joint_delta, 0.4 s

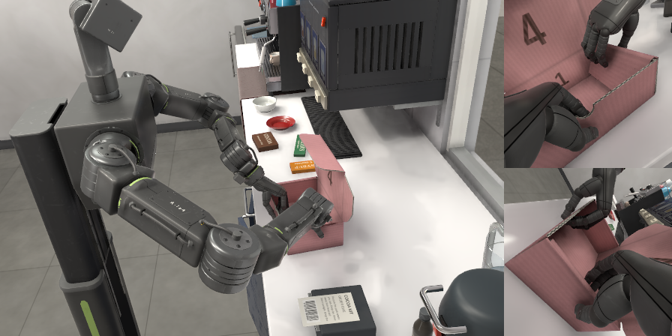R joints 69 46 -90 97 98 -36 -59, 516 -84 939, 29 11 -95, -5 99 10, 23, tips 10 24 103, 18 58 105, 3 60 103, -10 71 102, -23 72 92. L joints 51 40 -85 124 18 -66 92, 421 19 923, -2 -34 -94, -99 10 -2, 0, tips 12 -35 103, 15 -45 104, 3 -44 104, -10 -42 102, -24 -43 92. Torso joints 798. Base. Camera 315 -1042 1725, 4 86 -51, 99 -10 -8

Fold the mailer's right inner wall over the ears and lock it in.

R504493455528345538577509t502498502i500505501m500507501r500501500l500502500 L498495498491502504499500t499478489i501514494m501505498r500502499l500500500 B500500500
